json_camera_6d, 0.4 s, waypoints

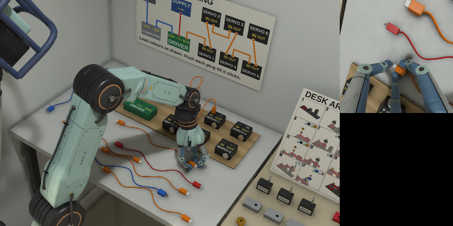R 82 168 1578, 14 86 49, -82 -17 55, 24, tips 0 -20 147, 15 8 149, -21 9 148. Base. Camera 1152, 5 -77 -64
{"arm": {"position": [0.082, 0.168, 1.578], "rotation": [-0.556, 0.479, -0.679, -0.818, -0.174, 0.548], "gripper": 0.024, "thumb": [0.000, -0.020, 0.147], "index": [0.015, 0.008, 0.149], "middle": [-0.021, 0.009, 0.148]}, "base": [0.000, 0.000, 0.000]}

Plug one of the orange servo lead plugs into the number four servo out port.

{"arm": {"position": [0.079, 0.158, 1.574], "rotation": [-0.590, 0.451, -0.670, -0.786, -0.130, 0.604], "gripper": 0.030, "thumb": [0.000, -0.021, 0.147], "index": [0.016, 0.009, 0.148], "middle": [-0.026, 0.015, 0.150]}, "base": [0.000, 0.000, 0.000]}
